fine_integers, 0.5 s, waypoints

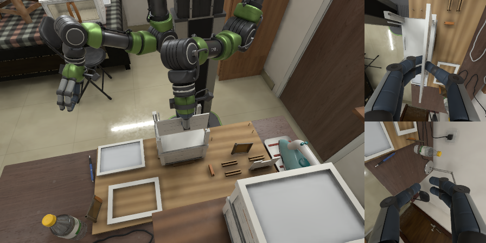R 324 -565 346, 71 -35 -60, 64 -1 77, 17, tips 0 -18 145, 12 16 146, -12 16 147. L 450 -198 317, -16 0 -99, 99 -2 -16, 0, tips 0 6 144, 12 -8 146, -12 -8 146. Base. Camera 833 -278 842, -59 12 -80, 21 98 -1
32412,-56486,34624,17324,14463,4532,1720,0,-1782,14521,1152,1648,14646,-1151,1647,14657,44985,-19787,31732,-21595,-21203,1685,0,0,574,14352,1151,-828,14616,-1151,-825,14621,0,0,0

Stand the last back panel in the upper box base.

32422,-56476,34623,17321,14463,4530,1723,0,-1790,14518,1152,1688,14644,-1151,1684,14652,45195,-19865,29909,-21656,-21497,1394,0,0,-2125,12652,1151,2068,12820,-1151,2071,12826,1,-22,-1
